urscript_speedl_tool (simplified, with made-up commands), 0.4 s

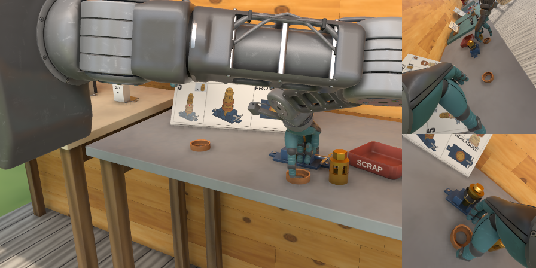R 206 446 989, 0 100 1, 48 -1 87, 68, tips 15 5 125, 23 88 126, 6 88 126, -10 40 66. L -146 314 1306, 1 100 0, -96 1 29, 96, tips 15 12 123, 21 -106 124, 4 -106 125, -13 -107 122. Base. Camera 483, -1 34 94, 100 4 0

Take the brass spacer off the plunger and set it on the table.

right: speedl(in_tool([0.028, 0.094, -0.166, 0.00, 0.00, 0.00]), a=5)
right: rq_move(111)
right: set_thumb([0.001, 0.009, -0.002])
right: set_index([0.000, -0.012, -0.002])
right: set_middle([0.000, -0.005, -0.001])
right: set_ring([0.000, 0.000, 0.002])
left: speedl(in_tool([0.000, 0.000, 0.000, 0.00, 0.00, 0.00]), a=5)
left: rq_move(0)
left: set_thumb([0.000, 0.000, 0.000])
left: set_index([0.000, 0.000, 0.000])
left: set_middle([0.000, 0.000, 0.000])
left: set_ring([0.000, 0.000, 0.000])
set_base([0.000, 0.000, 0.000])
